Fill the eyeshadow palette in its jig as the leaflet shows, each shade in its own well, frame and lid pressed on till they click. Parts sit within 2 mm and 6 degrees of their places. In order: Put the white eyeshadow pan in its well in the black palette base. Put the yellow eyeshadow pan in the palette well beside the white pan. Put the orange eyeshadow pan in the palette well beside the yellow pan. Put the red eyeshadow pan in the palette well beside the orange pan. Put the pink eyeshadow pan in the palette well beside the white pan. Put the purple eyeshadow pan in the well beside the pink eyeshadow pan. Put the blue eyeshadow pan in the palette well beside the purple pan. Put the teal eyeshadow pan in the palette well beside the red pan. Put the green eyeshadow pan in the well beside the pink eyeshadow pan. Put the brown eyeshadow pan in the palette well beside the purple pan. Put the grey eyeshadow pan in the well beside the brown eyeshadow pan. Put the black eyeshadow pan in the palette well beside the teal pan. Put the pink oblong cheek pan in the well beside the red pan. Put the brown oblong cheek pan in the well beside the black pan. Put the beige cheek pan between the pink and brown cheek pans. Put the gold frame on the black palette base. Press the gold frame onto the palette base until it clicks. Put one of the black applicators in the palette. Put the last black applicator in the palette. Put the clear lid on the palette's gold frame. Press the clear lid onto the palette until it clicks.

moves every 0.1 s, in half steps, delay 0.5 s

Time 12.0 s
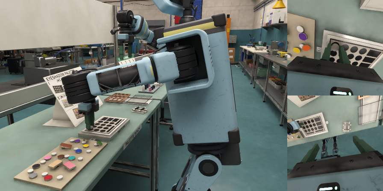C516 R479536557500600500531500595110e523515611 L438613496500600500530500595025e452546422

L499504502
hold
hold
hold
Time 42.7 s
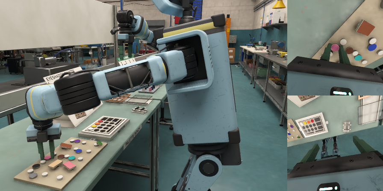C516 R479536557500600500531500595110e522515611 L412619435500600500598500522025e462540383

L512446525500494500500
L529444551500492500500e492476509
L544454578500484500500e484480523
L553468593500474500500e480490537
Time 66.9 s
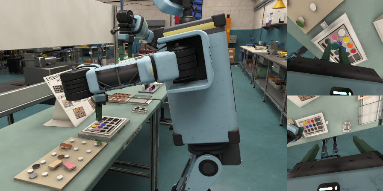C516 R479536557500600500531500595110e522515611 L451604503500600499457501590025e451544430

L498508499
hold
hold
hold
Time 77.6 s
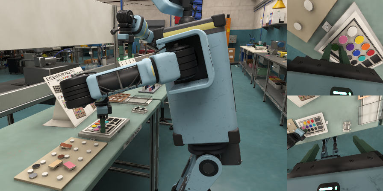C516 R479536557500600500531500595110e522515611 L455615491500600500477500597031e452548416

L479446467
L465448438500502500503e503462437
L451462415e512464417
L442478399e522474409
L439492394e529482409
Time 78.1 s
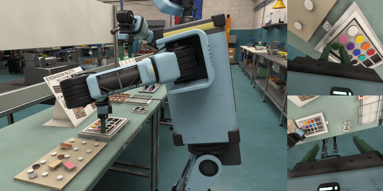C516 R479536557500600500531500595110e522515611 L455613491500600500478500597031e452546414

L439498394
L440506392500500500500
L440514395
L446526404
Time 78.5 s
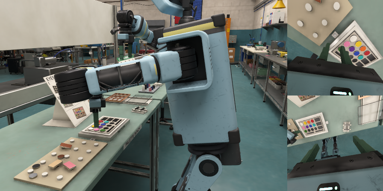C516 R479535557500600500531500595110e522515611 L446603476500600500478500598034e455539398

L456536422
L471542449e514504483
L487538477
L496524492
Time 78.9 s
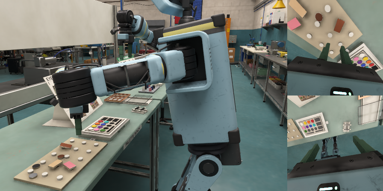C516 R479536557500600500531500595110e522515611 L433603453500600501479499598034e463537381

L501510498500502500500
hold
hold
hold
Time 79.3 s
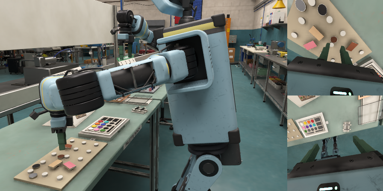C516 R479535557500600500531500595110e523515611 L425612438500600501478499598034e466538376

hold
hold
L498512499499498502500
L497524498497498501500
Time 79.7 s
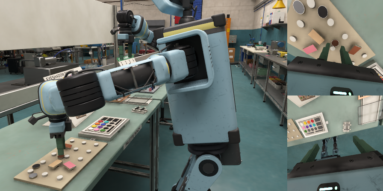C516 R479536557500600500531500595110e522515611 L425613438500600501479499598034e466539376

L498528499498498499500
L500522500
L500512500
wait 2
L500500500500500500489
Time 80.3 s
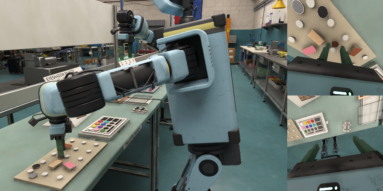C516 R479536557500600500531500595110e522515611 L424617438500600500478500598034e466540377

hold
hold
hold
hold
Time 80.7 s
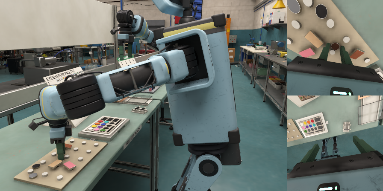C516 R479535557500600500531500595110e522515611 L424618438500600500478500598034e466541377

hold
L500482500
L502462504
L513448528500498500500
L530446556500496500500
L544454582500492500500e474488535
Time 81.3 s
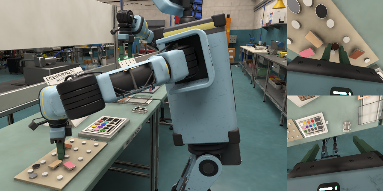C516 R479536557500600500531500595110e522515611 L425618438500600500478500598025e466541377

L553468598498488499500e467494553
L557480605498486499500e463502567
L558486608501484498500e464506575
L559494607501484498500e467512582
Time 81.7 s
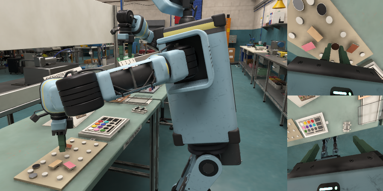C516 R479535557500600500531500595110e522515611 L427608444499600500477500597025e464538378

L556496607500486500500e470512588
L559504607500486500500e474516596
L557510605500486500500e482518599
L549522593500490500500e492522591
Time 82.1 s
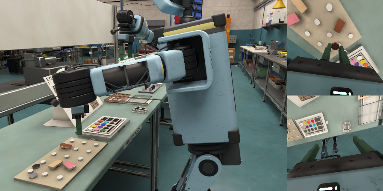C516 R479536557500600500531500595110e522515611 L439603466500600499467501594025e457538392

L540534573501494498500e499526574
L526540544
L509536518502498501500
L501522503
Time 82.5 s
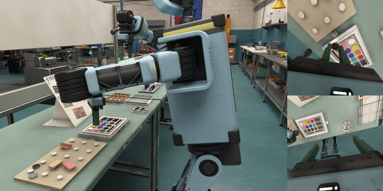C516 R479535557500600500531500595110e522515611 L453604492500600499456501590025e451541413

hold
L500502500
hold
hold
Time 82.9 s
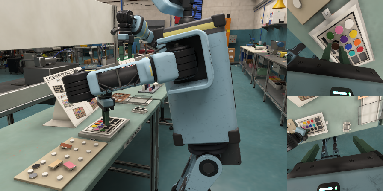C516 R479536557500600500531500595110e522515611 L458611500500600499454501589025e452547424

hold
hold
L501506498
L501512498
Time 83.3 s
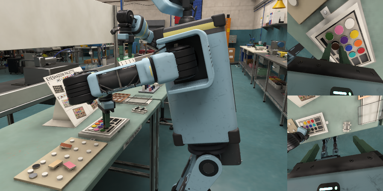C516 R479536557500600500531500595110e522515611 L458613500500600500453500589025e452547424

L500512500
L500508500
L498506499
L498506499
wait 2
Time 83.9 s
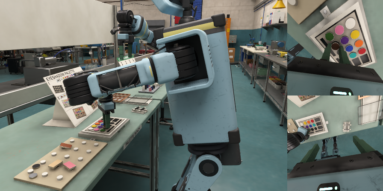C516 R479536557500600500531500595110e522515611 L458614499500600500453500589025e452548424

hold
L498502499
hold
hold
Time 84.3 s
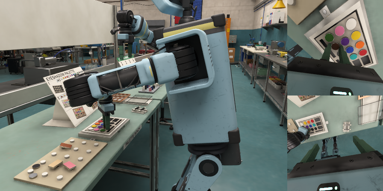C516 R479536557500600500531500595110e522515611 L458615499500600500454500589025e452549424

hold
L498502499500502500505
hold
L499502502500500500500
hold
L498490499
L496472495
L487454477500502500500
